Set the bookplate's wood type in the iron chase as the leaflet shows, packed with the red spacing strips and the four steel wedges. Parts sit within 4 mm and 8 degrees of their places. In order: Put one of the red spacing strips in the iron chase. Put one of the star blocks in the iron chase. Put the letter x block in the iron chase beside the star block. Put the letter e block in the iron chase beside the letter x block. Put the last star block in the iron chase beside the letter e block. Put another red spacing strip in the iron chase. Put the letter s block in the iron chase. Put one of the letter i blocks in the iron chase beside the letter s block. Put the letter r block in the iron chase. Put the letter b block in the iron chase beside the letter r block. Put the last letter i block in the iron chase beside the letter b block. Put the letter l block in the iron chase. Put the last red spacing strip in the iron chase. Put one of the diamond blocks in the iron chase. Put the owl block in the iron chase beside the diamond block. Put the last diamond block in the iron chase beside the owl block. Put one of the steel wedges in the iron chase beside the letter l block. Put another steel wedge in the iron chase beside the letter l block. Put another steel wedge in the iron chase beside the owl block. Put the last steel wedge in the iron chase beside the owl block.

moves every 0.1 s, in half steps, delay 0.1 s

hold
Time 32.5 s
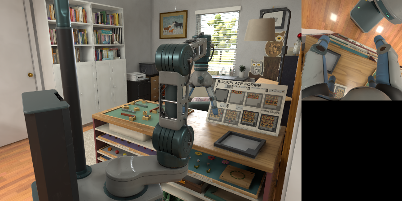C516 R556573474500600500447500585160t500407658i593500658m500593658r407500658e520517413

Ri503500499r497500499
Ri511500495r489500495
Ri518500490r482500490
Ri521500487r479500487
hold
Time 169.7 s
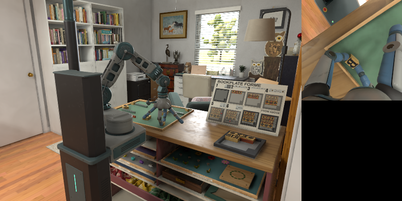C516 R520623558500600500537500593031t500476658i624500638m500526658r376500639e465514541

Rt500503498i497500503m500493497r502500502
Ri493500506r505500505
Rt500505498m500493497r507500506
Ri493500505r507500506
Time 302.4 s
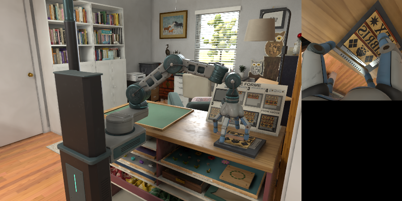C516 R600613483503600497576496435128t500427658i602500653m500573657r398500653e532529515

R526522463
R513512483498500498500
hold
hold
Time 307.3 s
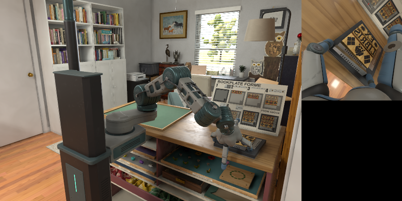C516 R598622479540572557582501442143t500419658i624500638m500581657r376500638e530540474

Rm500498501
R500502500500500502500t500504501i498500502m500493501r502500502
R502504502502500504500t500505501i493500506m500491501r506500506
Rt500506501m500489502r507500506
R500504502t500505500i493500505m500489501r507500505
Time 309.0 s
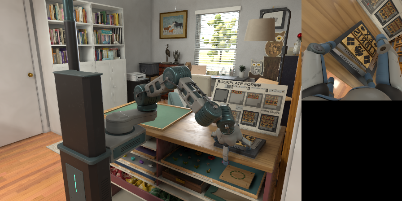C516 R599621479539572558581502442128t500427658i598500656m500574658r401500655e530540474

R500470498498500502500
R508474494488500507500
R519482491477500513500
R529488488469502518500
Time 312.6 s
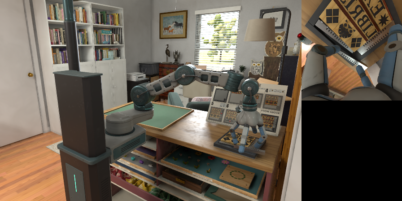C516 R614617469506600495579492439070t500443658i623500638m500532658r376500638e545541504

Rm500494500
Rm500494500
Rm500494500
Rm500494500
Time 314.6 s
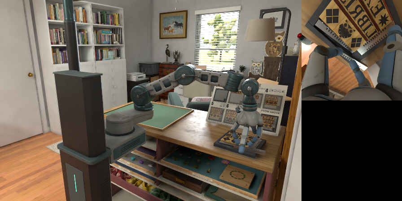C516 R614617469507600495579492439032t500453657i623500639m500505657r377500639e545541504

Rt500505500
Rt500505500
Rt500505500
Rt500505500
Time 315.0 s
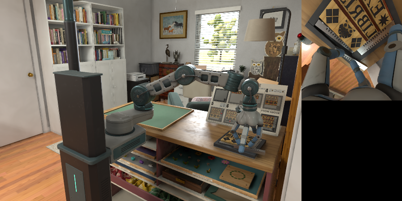C516 R614617469507600495579492439027t500459658i624500638m500506658r376500638e545541504

Rt500505500
Rt500505500
Rt500505500
Rt500505500
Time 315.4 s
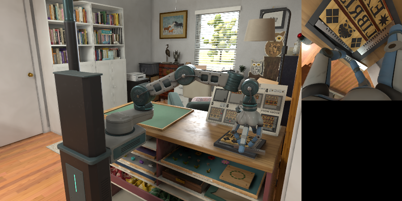C516 R614617469507600495579492439021t500466657i624500638m500506658r376500638e545541504

Rt500505500
Rt500505500
Rt500505500
Rt500505500
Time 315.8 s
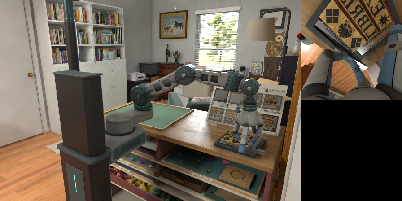C516 R614617469507600495579492439015t500472657i624500638m500506658r376500638e545541504

Rt500505500
Rt500505500
Rt500505500
Rt500505500
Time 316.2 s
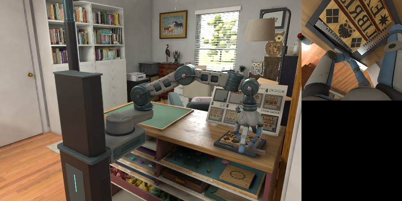C516 R614617469507600495579492439008t500478658i624500638m500506658r376500638e545541504

Rt500505500
Rt500505500
R500494500t500494500m500518500
R500482500t500482500m500526500
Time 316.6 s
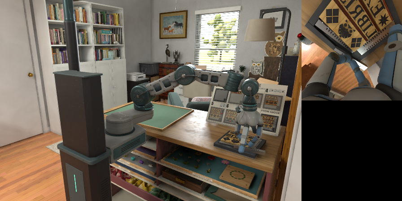C516 R614617469506600495579492439003t500484658i624500638m500506658r376500638e545541504

R494476504498502496500t500473500m500537500
R483480509494504492500t500471500m500535500
R475490517491506489500t500467501m500541500
R471496516489508487500t500463500m500541499
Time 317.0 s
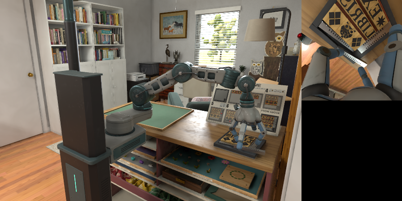C516 R612612470510599492577487438075t500452658i624500638m500546658r376500638e542538506

R477500511491506489500t500472499
R488500505
hold
Rt500498500
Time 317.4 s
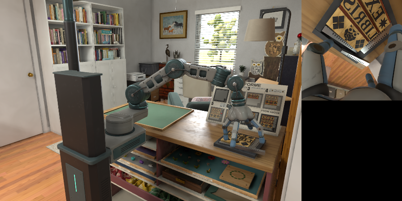C516 R608612472516598487574479436142t500420658i624500638m500580658r376500638e534535512

Rt500499500
hold
hold
R500518500
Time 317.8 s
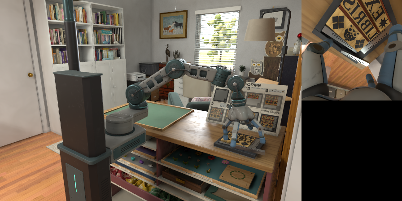C516 R609612472516598487574479436144t500418658i624500638m500581657r376500638e535535512

R502532500
R502530498
R500518500
R500508502
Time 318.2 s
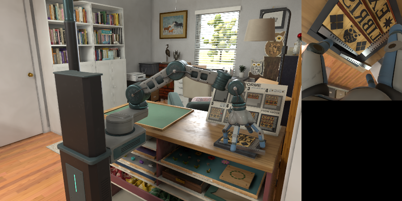C516 R609618472516598487574480436144t500418658i624500638m500582657r376500638e536537512

R502504504
R504504504
R506504506
hold
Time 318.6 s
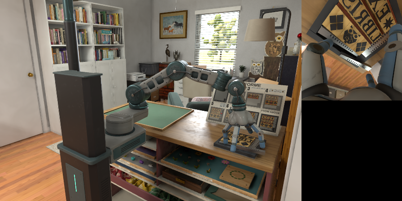C516 R609618473515598487575480436144t500419658i624500638m500582657r376500638e536537511

hold
R500502500
R498498498
R500490494
R502480492
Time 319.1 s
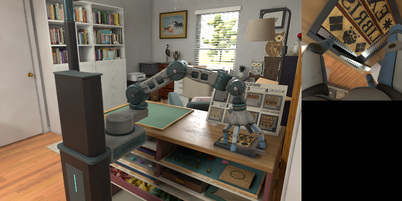C516 R609618473515598487575480436144t500418657i624500638m500582657r376500638e536537512

R505474488
R507474486
R507482490
hold
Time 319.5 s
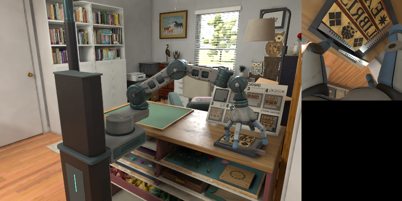C516 R611613470516598487574479436144t500418658i624500638m500582657r376500638e536536511

hold
hold
R496512504
R493524510
R496528508
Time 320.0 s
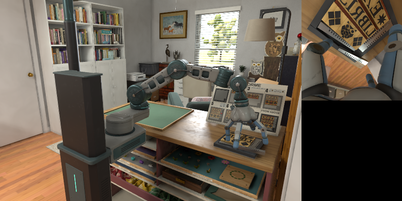C516 R610613470516598487574479436144t500418658i624500638m500582657r376500638e537536510

R498522502
R500516500
R500510502
R502504502
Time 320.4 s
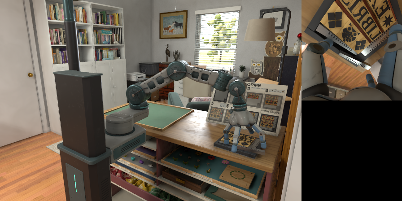C516 R610618471516598487574480436144t500418658i624500638m500582657r376500638e537537511

R504502502
R504500504
R504500506
hold
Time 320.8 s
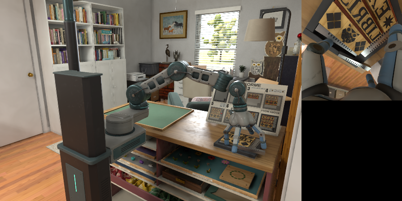C516 R610619472516598487574480436144t500418658i624500638m500582657r376500638e537537511

R504500504
hold
hold
R500498500
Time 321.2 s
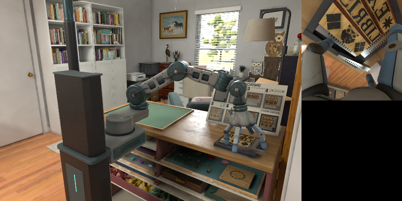C516 R611619472515598487575480437144t500418658i624500638m500582657r376500638e537537511

R496496496
R496492496e494500500
R496486496e496502500
R500482498
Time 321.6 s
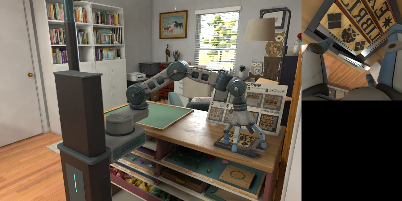C516 R610617472516598487575480437144t500418658i624500638m500582657r376500638e537537511

R504480496
R513488491508494508500
R521494485513486519500
R525504479517484523500
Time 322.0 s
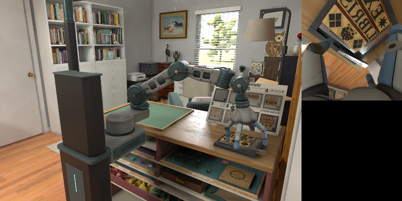C516 R612614471512599490577484438144t500418658i624500638m500582657r376500638e538537510

R521510481517484521500
R511508487511490513500
hold
hold
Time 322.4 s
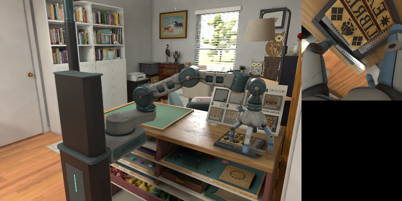C516 R615616468500600500583500445144t500418658i624500638m500582657r376500638e550543499

hold
R500510498
R500520500
R500524500
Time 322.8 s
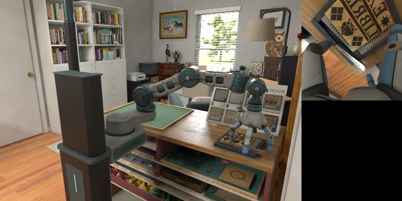C516 R615617468500600500583500445144t500418658i624500638m500582657r376500638e550543498

R500520500
R500514500
R500508500t500505500m500495500
R500504500
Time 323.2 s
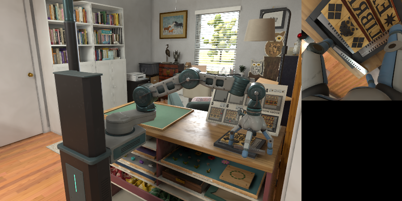C516 R615621468500600500583500445144t500419658i624500638m500581657r376500638e550545498

Rt500505500m500495500
Rt500505500m500495500
Rt500505500m500495500
Rt500501500m500495500
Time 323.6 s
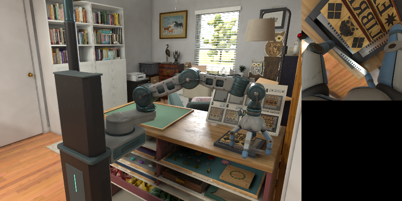C516 R615621468500600500583500445131t500425657i624500638m500575657r376500638e550545498

R500500500t500501500m500499500
Rt500504501i498500502m500494501r503500502
Rt500507501i494500505m500491501r507500506
Ri493500506
Ri493500505m500491501r507500505
Ri493500505r507500505
Ri493500505r507500505
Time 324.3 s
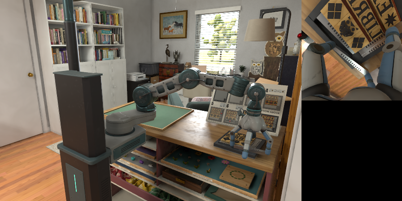C516 R615621468500600500583500445128t500427658i617500644m500574657r383500643e550545498

R500498500i494500504r506500504
R500494500i494500504r506500504
R500486500i494500504r506500504
R500480500
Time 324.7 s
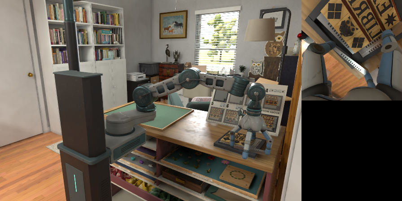C516 R615621468500600500583500445128t500427658i610500649m500574657r390500649e550545498

R498480502i495500503r505500503
R492484506500502500500
R483488513500506498500
R477490519498508498500
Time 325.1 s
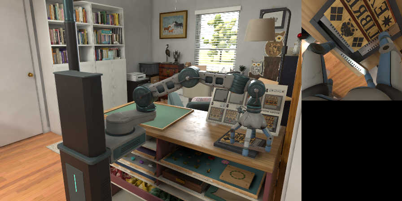C516 R614617468500600500583500444128t500427658i604500652m500574657r396500652e549543499

R473494523496508498500
R471498524496510498500
R471500524498510498500
R475500521498508498500e471492526
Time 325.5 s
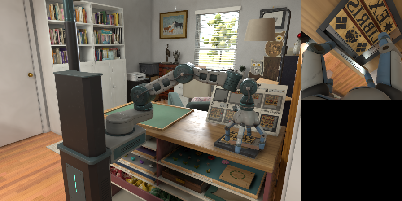C516 R609616473502600498579497439128t500427658i603500653m500574657r397500653e543539505

R479500515498508498500
R487500509
hold
hold
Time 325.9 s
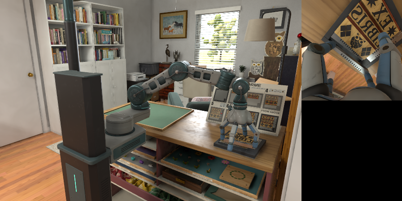C516 R605617476504600497576495435128t500427658i603500653m500574657r397500653e538537509

hold
R500508502500500498500
R500516502502500496500t500505500m500492501
R500518504t500504500i501500499m500493501r499500499
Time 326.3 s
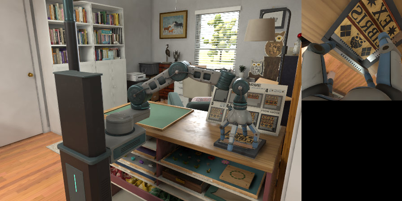C516 R605617476504600497576495435128t500427658i603500653m500574657r397500653e538537509

R496512504i503500499r497500499
R487508509i504500498m500493501r496500498
R479502517i504500498m500494501r496500498
R477498521i503500498r497500498
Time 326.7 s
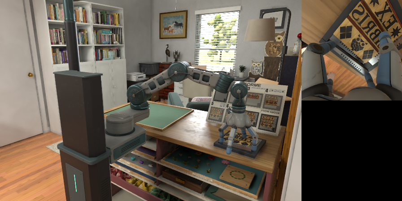C516 R604621477505600498576495435128t500427657i606500652m500574658r394500652e537538509

R481498517i503500498r497500498
R487500509
R494498506t500503500r498500499
R498502502504500504500i501500499
